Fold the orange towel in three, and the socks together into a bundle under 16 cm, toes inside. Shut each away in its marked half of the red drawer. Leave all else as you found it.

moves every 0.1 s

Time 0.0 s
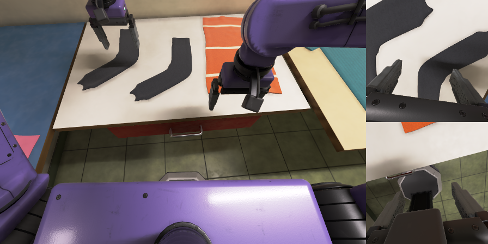C564 R539587305500600500600500501094e604509257 L454586365500600500400500499094e444513284

hold
R500499500 L500498500
R500495500e500495500 L500495500e500495500
R500489500e500489500 L500489500e500489500
R500482500e500482500 L500482500e500482500
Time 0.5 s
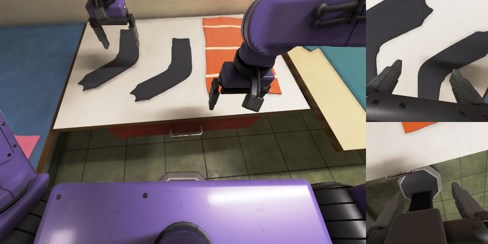C564 R539587305500600500600500501094e604509257 L454586365500600500400500499094e444513284

R500477499e500477500 L500476500e500477500
R500471499e500474499 L500471500e500474499
R500467500e500472498 L500467500e500472499
R500468500e500472498 L500469500e500472499
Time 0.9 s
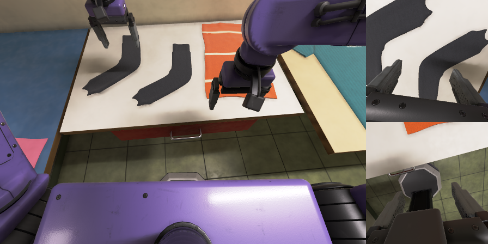C564 R539586305500600500600500501094e604509257 L454585365500600500400500499094e444513284

R500471500e500472499 L500471500e500472500
R500471500e500472500 L500472499e500472500
R500473500e500472500 L500473500e500472500
R500472500e500472500 L500472500e500472500
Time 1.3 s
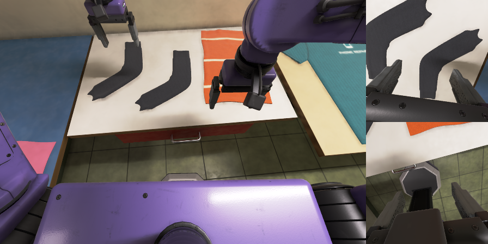C564 R539586305500600500600500501094e604509256 L454584365500600500400500499094e444513283

R500472500e500472500 L500472500e500472500
R500471500e500472500 L500471500e500472500
R500472500e500472500 L500472500e500472500
R500472500e500472500 L500472500e500472500
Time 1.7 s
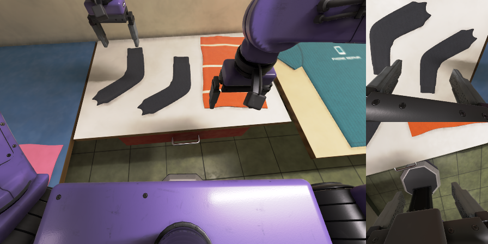C564 R539586305500600500600500501094e604508256 L454584365500600500400500499094e444512284

R500472500e500472500 L500472499e500472500
R500472500e500472500 L500472499e500472500
R500472500e500472500 L500472500e500472500
R500473500e500472500 L500473500e500472500
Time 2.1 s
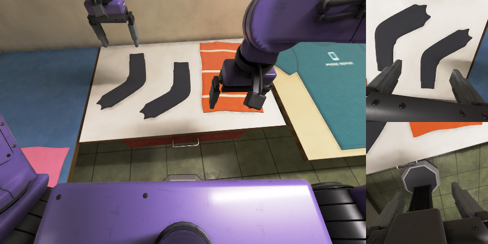C564 R539586305500600500600500501094e604509256 L454584365500600500400500499094e444513283

R500473500e500472500 L500473500e500472500
R500473500e500472500 L500473500e500472500
R500473500e500472500 L500472500e500472500
R500473500e500472500 L500472500e500472500
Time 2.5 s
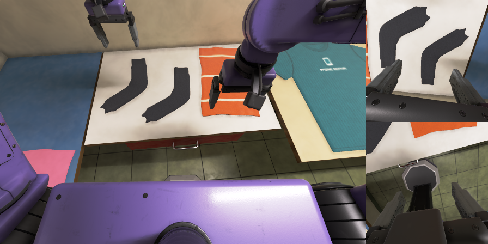C564 R539586305500600500600500501094e604509256 L454585365500600500400500499094e444513284

R500474500e500472501 L500474500e500472500
R500477500e500473502 L500477500e500473501
R500482500e500477503 L499482500e500477501
R500488500e500485502 L499488500e500484501
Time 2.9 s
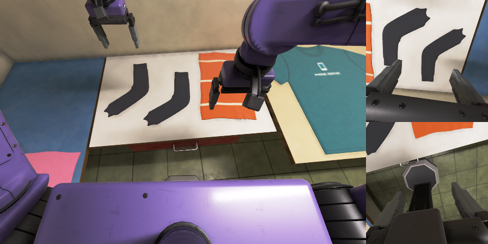C564 R539587305500600500600500501094e604509257 L454586365500600500400500499094e444513284

hold
L500498500
hold
hold
B503500496
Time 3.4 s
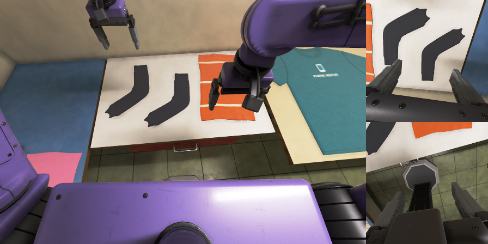C564 R539588305500600500600500501094e604509257 L454586365500600500400500499094e444513284

B515500483
B531499464
L502502505 B545498448
R503503507 L504504508 B552497440
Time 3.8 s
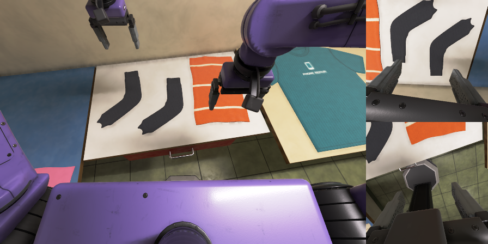C563 R539587305500600501600500501094e604509259 L455586366500600501400500499094e445513286

B552497441
B544498450
B530499467
hold
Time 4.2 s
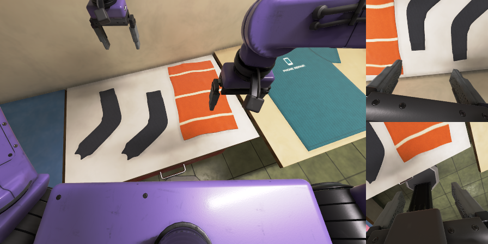C564 R539588304500600499600500501094e603509255 L455587365500600499400500499094e443513282

R497497494 L496496494
L496497495
hold
hold
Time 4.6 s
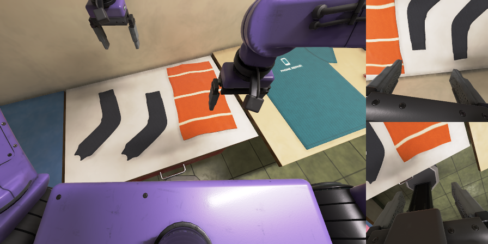C563 R539587305500600500600500501094e604509258 L454586365500600500400500499094e444513285

hold
hold
hold
hold
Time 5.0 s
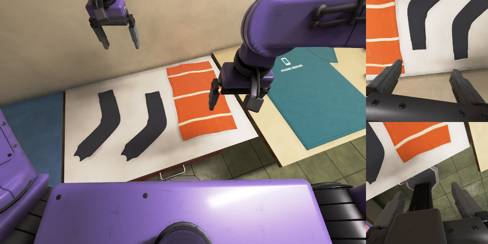C564 R539588305500600500600500501094e604509257 L454586365500600500400500499094e444513284

hold
hold
hold
hold
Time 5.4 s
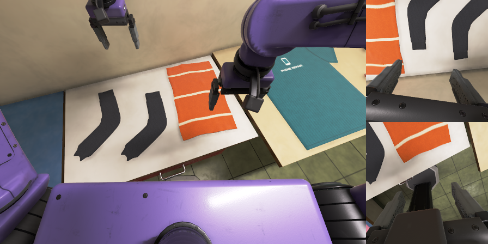C564 R539588305500600500600500501094e604509257 L454586365500600500400500499094e444513284

R504511503500503500460e507508510 L509511492500510500460
R509523507500505500460e515516520 L519523484500520500460
R514537512500508500465e521525529 L530538475500531500467
R518545516500510500500e522529531 L537545471500538500500
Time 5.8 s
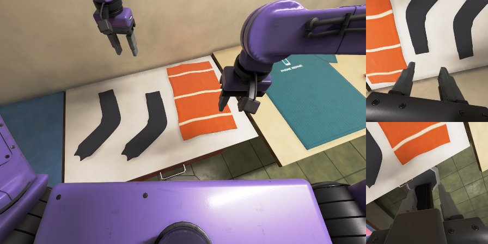C564 R541593307500600500600500497045e608513262 L459592361500600500401500516047e445512283

R519549517500512500500e517527528 L540550467500542500500
R519550517500512500500e511522523 L541550466500543500500
R518550516501512500500e506517520 L541551465500543500500
R518550516501512500500e503515519 L541551465500543500500
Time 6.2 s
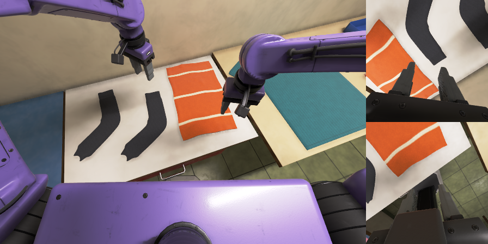C564 R547609312500600499599500484045e611521271 L472609351500600500420499560047e445512283

R519550517501512500500e501515520 L541551465500544500500
R520551518501512500500 L541551466500544499500
R520551518501512500500 L541551466499544499500
R520551517501512500500 L541551466499543499500
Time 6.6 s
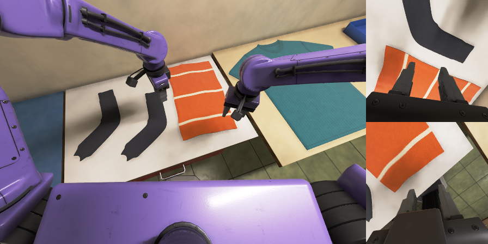C564 R553626318500600499596500471045e611526278 L485626339500600500459500591047e448516287

R520550517501512500500 L541551466500543500500
R520550517501512500500 L541551465500543500500
R520550517501512500500 L542551465500543500500
R520550517501512500500 L541551466500543499500
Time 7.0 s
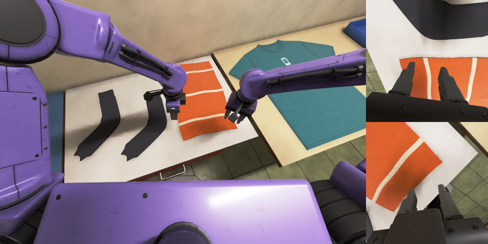C564 R560643323500600499591500458045e609531286 L499643328499600500507500600047e457524294

R518549517501512500500e494525523 L539551468500543499500
R516547515501511500500e495527522 L534549471500541499500e526537516
R512542512e495526519 L526543478500529499500e518536515
R508537508501504500500e494522517 L517537486e509532514
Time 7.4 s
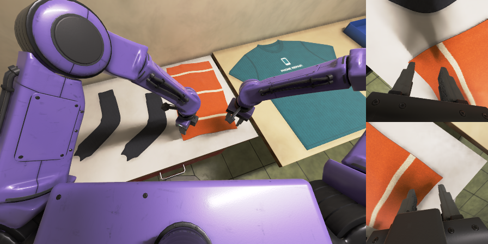C564 R565659328500600500585500447045e607540293 L510659318499600499550501586047e466536299

R504533504e493520515 L508532494e504529513
R501530502 L503529497e500527512
R500521501 L500521499e499519508
L499511500501500500500e499510504
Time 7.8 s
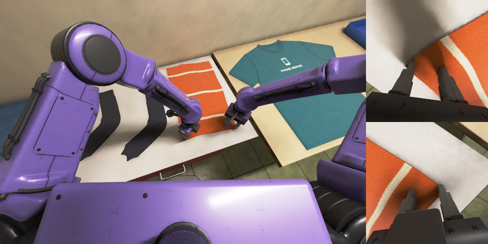C564 R566669329500600500584500446044e605546298 L513669316500600499554501584047e467545303

R500503500
hold
hold
hold
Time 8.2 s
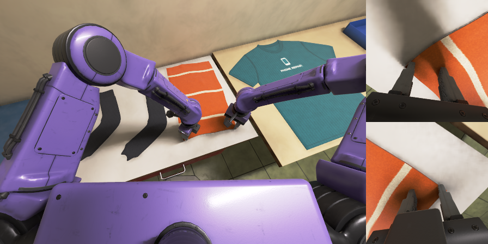C564 R566669329500600501584500446044e605547298 L513669317500600500554500584047e467545304

R499503501499500500490 L500503502499500500490
R498503502499500500490 L501503503499500500490e496505503
R497503502499500500490 L502503504500500500490e494508505
R497503503500500500490 L502503505500500500490e494509505
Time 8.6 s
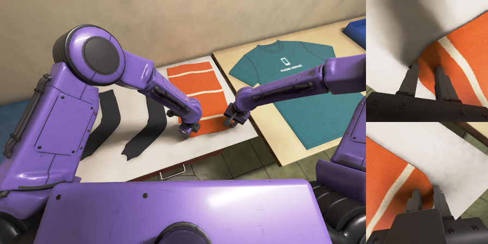C564 R565669330500600500584501446025e605547299 L514669318500600500554499584028e466547305

R497503503500500500490 L502503505500500500490e496508504
R497503503500500500490 L501503505500500500490
R497503503500500499492 L501503505500499501490
R497503503500500499492 L501503505500499501491
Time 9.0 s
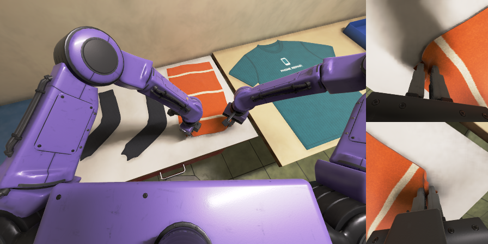C563 R564669330499600501584501446009e604547299 L514669319501600500555499584015e464548305

R497503503500500499495 L501503505500499501493
R497503503 L501503505500500500495
R497503504499500500500 L502503505
R497503504 L502503505
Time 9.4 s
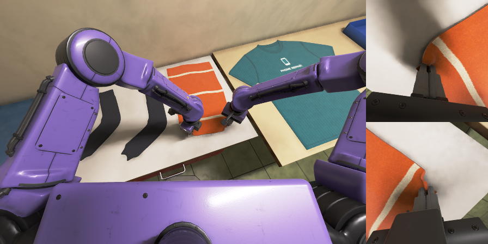C563 R563669331500600500584500446005e602547300 L515669320500600501554499584005e464549306

R497503504 L502503506
R497503504 L502503506
L502503505499500500490
hold
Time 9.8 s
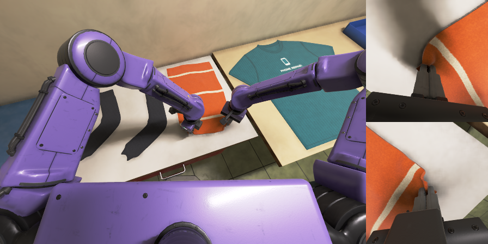C563 R562669332500600500584500446005e602547301 L516669321500600500554500584004e464550306

hold
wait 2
R499498500 L500498500
R500493497 L501494497
R502490487498501500500 L503491488498500500500
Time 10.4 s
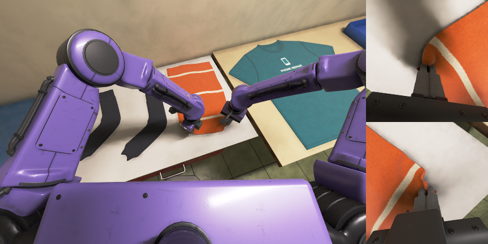C564 R562669332500600500584500446005e602547300 L516669321500600500555500584004e464549306

R505489476496501499500 L505489476497500500500
R508490462494500499500e509488489 L508490463495500499500
R510493452493500498500e513489487 L510492452493500498500
R512496446492500498500 L512495446492500498500
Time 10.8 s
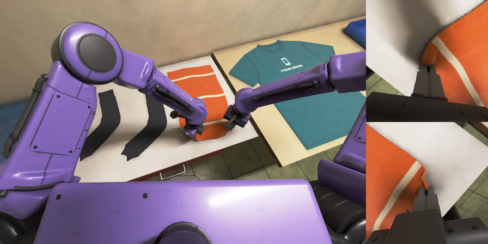C564 R564665323500600496584497446005e605542296 L517666313501600496554503584004e465545304

R513497443491500498500 L512497443491500498500e503500499
R513498442491500498500 L513499441491500498500e501506502
R512499441491500498500 L512499441491500498500e501509503
R512500441491500497500 L512499441491500498500e502513504
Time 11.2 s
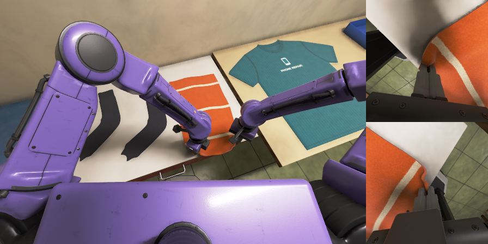C564 R568664305502599487584491446005e608539292 L521665294503599487554509583004e466546303

R512500442491500497500 L512499442491500498500e501516505
R512500447492500498500 L511500447492500499500e500519506
R510500456493500499500 L509500456493500499500
R506500471495500499500 L506500471
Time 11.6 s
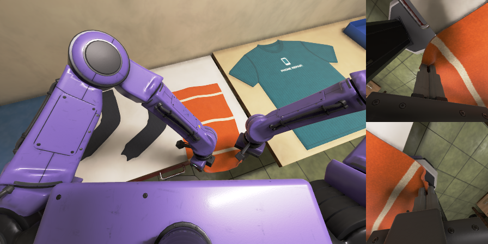C564 R572664287504598478584484447005e610538289 L525664276505597478555516582004e467551305

hold
hold
hold
L500500500499500500500
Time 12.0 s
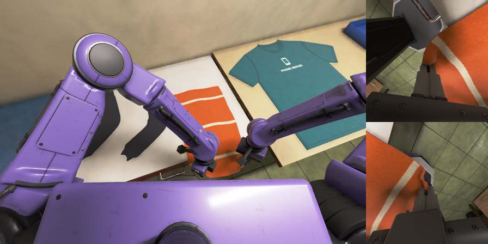C564 R573664281505597475583482448005e610537289 L526664270505597475555518582004e468551304

L500500500
hold
hold
R499491503497506498500 L499492504497494500500
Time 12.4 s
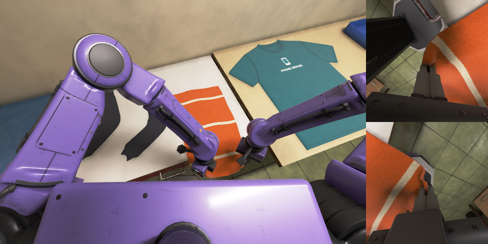C564 R573664281505597475583482448005e610538289 L526664270505597475555519582004e468552305

R499483506495513497500 L498483507495487500500
R498476511493518496500e504487488 L497476511493482501500
R496474513493521495500e505488488 L496474513492479501500
R495474518492521495500 L496474517491478501500
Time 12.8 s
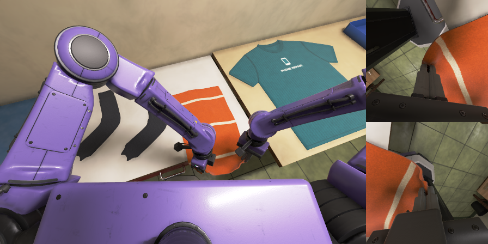C564 R572658284504595469573476436005e611534286 L526658273509595470540524588004e461549306

R494475521492522495500 L495475522490478501500
R493477527492521496500 L494478527490478501500
R492480530492522496500 L492481530491478501500
R491483534493521496500e493501507 L492484533491478501500
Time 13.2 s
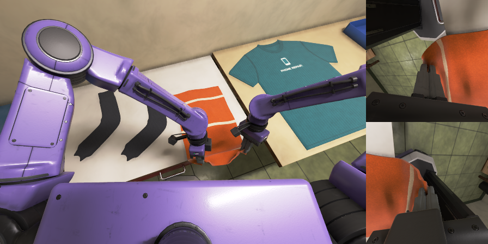C564 R570650292500592460554466423005e610532285 L524650281517591463517534592004e449548307

R491486536493522495500e491504511 L491486536491478501500
R491490539493521495500 L491490538491478501500
R491493540492521496500 L491493540491478501500e472510501
R490497541492521496500 L490498541491479501500e474512501
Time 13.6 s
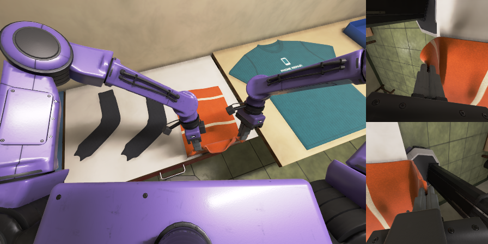C564 R567646304494588453532457416005e606533290 L521646294526588460494543590004e439549308

R490501541493522496500 L490501541491479501500e478514501
R490505541493522495500 L490505540492478501500e482514501
R491508539493522495500 L491508539492478502500e485515501
R491511537493521495500 L491511537492478502500
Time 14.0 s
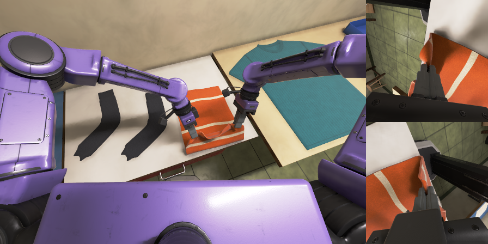C564 R564647318487584447509448415005e600539297 L518647307535584459472551581004e433554308

R492515535493521496500 L492515534491478501500
R493518531493521496500 L493518531491478501500
R493521528494522496500 L493521527491478501500
R494523523494522495500 L494523523492478501500
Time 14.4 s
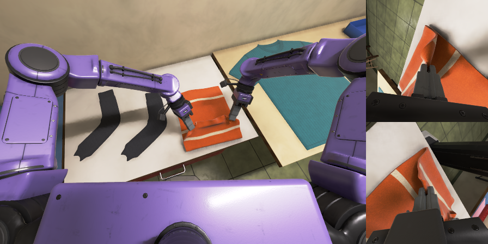C564 R562652328478580444486441420005e595548304 L516653317544580460453559566004e430560309

R496525519494522495500 L495524519492478501500
R497527514493521495500 L496525515492478501500
R498526511494520496500 L497525512492479501500
R498519507496514497500 L499518508495485501500
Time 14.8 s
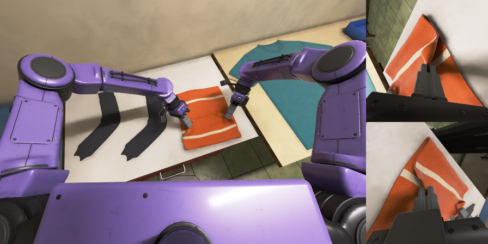C564 R560661334469577445465436431005e592558307 L514661323552577464438563547004e429567309

R499510504498508498500 L499510504
hold
hold
hold
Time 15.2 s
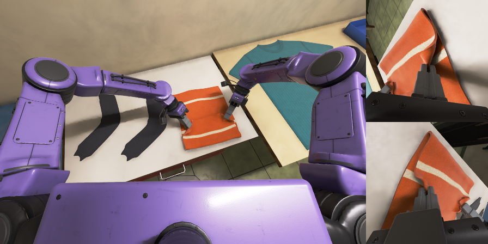C564 R560663335466577446459436435005e591561308 L514663324554577466435564541004e428568309

hold
R501499500500500500540 L500498500500500500540
R501497501 L500497500500500500540
R501496501 L499496500500500500528
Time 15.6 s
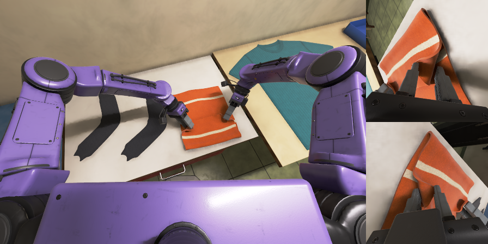C564 R560663335466577446459436435043e591560308 L514663324554577466435564541044e428568309

R501494502 L498495501
R503486505e505495498 L494486503
R506476511 L490476507
R507469519501500500500 L486468514
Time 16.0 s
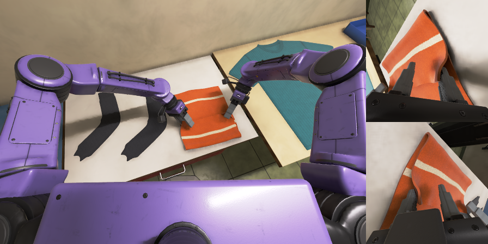C564 R561659337466577446459436435045e592559307 L512659325554577466435564541046e426565308

R505468526502500499500 L484468521501500502500
R501478532508500495500 L484478528504500507500
R496490537513500492500 L486491534508500513500e518480502
R492502541518499489500 L488502540511500518500e530482504
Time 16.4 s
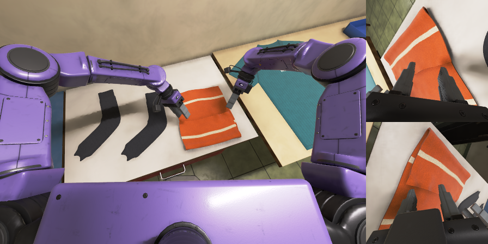C564 R562651346469582451457442431045e590555308 L507651333549581469431558543046e426558308

R489508545520499488500 L490509545512500520500e538488505
R487512547520499488500 L490512548513499521500e542493505
R487513549521500488500 L490514548513499521500
R486514549521500487500 L490513549513500521500
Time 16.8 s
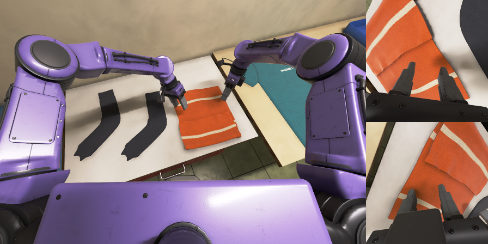C564 R558654361481594470451465420045e581555310 L504655348530594481420535549046e439556309

R487513549521500487500 L490513549513500521500
R487514545521500487500 L491514545513500521500
R489516541520500488500 L492515540513499520500
R491519532516500491500 L494519531510500514500
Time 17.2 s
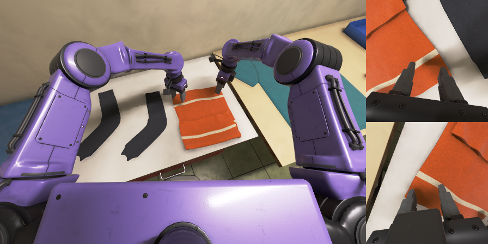C564 R555658375494599489448487416045e570558312 L501659362510599493415512552046e454559310

R493523522 L496523522506500508500
R496527512 L498527513
R498528505 L499527506
R499521502 L500521502
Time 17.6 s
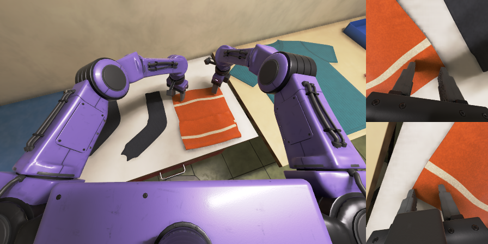C564 R553667382500600500448500415045e566567312 L500667369500600499415500552046e460569309

hold
hold
hold
hold
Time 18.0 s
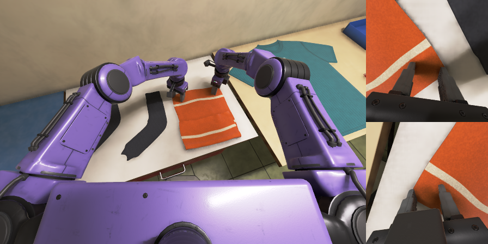C564 R553669383500600500448500415045e565569313 L500669370500600500415500552046e461571310

R500503500
R500503500500500500490 L501504499500500500490
R499503499500500500490 L502504498500500500490
R499503498500500500490 L503504497499500500490
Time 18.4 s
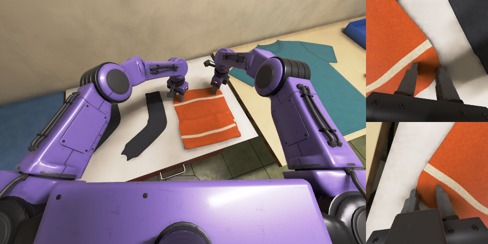C564 R553669382500600500448500415035e565569313 L500669370500600501415500552036e461571310

R498503497500500500490 L504504497499500500490
R499503496500499500490 L504504497499500500490
R498503495499499500490 L504504496499500500490
R499503496499500500491 L504504496500500500491
